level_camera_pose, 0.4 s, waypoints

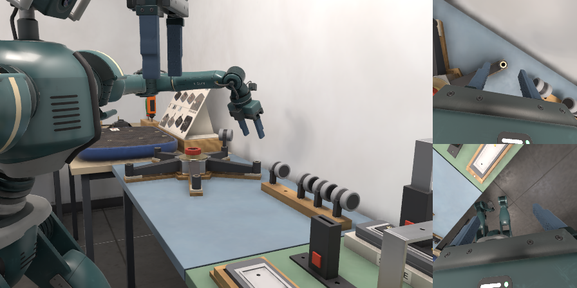R -71 6 543, 0 100 0, -13 0 -99, 110. L 127 228 1310, 34 89 31, 67 0 -74, 59. Base. Camera 391, 0 20 98, 100 -1 0
R482502386500600500487500401110 L532557578534589531567500426059 B500500500

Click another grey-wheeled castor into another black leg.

L542561549539590520545500411059
